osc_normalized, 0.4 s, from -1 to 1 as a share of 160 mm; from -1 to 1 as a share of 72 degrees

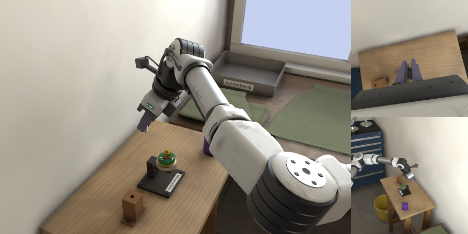R 817 72 990, 47 3 -88, 8 -100 0, 12. Camera 418 646 1451, 40 -74 -53, -88 -48 1

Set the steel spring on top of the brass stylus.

[-0.379, 0.117, -0.028, 0.000, 0.003, 0.070, 0.83]
